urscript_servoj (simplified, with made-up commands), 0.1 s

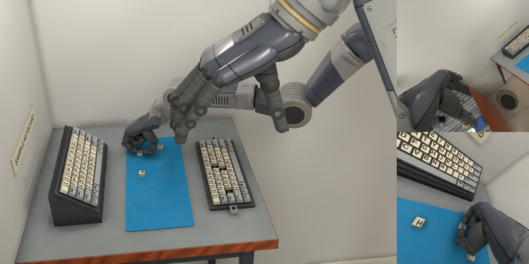R joints 22 41 -12 47 5 -50 5, 656 -360 2, 0 0 -100, 96 -28 0, 4, tips 18 32 106, 18 59 108, 6 44 73, -10 40 65, -21 39 59. L joints 54 94 -36 99 75 -115 35, 454 274 474, 0 0 -100, -100 0 0, 96, tips 15 12 123, 21 -106 124, 4 -106 125, -13 -107 122, -28 -104 102. Torso joints 675. Base. Camera 498 743 750, -1 -85 -52, -100 1 0
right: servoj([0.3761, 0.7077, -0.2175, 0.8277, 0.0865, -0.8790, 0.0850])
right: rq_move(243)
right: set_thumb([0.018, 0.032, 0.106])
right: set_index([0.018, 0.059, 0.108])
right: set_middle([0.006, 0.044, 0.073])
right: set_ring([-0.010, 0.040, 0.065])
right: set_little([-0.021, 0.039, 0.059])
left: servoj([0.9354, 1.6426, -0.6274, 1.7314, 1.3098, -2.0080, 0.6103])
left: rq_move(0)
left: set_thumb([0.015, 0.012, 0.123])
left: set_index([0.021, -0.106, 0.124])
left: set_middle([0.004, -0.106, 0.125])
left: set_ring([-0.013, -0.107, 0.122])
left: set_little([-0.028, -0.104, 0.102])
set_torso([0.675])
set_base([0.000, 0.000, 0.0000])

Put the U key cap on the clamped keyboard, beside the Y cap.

right: servoj([0.3792, 0.7052, -0.2165, 0.8659, 0.0855, -0.9139, 0.0849])
right: rq_move(255)
right: set_thumb([0.018, 0.039, 0.103])
right: set_index([0.019, 0.053, 0.105])
right: set_middle([0.006, 0.044, 0.070])
right: set_ring([-0.010, 0.040, 0.062])
right: set_little([-0.020, 0.039, 0.057])
set_base([0.000, 0.000, 0.0002])
